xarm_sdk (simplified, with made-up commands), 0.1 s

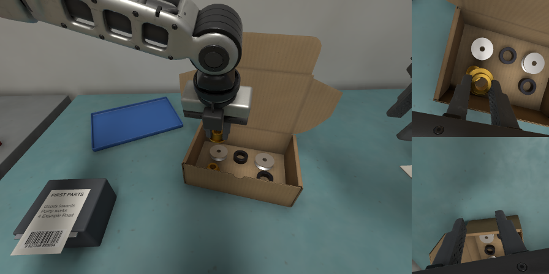R 426 -237 222, 17 -1 -99, -98 3 -17, 41. L 431 61 140, 31 1 -95, 0 -100 -1, 25. Base. Head 12 42. Camera 122 18 407, 73 16 -67, 21 -98 0
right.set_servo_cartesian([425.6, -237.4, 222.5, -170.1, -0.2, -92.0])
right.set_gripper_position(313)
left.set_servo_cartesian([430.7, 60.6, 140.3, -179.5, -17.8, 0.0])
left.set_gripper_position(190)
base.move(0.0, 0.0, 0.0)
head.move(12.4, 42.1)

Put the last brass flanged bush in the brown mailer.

right.set_servo_cartesian([425.7, -237.5, 222.9, -170.1, -0.2, -92.0])
left.set_servo_cartesian([429.0, 12.4, 107.3, -180.1, -17.9, -1.3])
left.set_gripper_position(0)
